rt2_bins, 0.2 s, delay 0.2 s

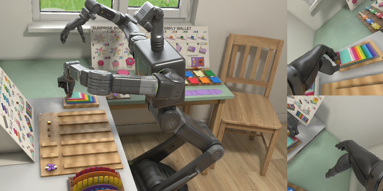R 368 -429 255, 0 0 -100, 100 0 0, 96, tips 15 -12 123, 21 106 124, 4 106 125, -13 107 122, -28 104 102. L 436 -172 73, 0 0 -100, -11 99 0, 18, tips 15 -30 124, 24 -64 125, 6 -64 125, -10 -41 60, -22 -40 55. Base. Camera 711 1493 1060, -33 -80 -50, -94 33 10

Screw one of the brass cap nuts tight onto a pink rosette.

0 128 128 128 128 128 128 0 128 128 128 128 128 128 128 128 128 128 128 128 128 128 128 127 128 128 128 128 177 202 128 128 128 128 128 128 128 128 128 128 128 129 128 128 129 128 128 128
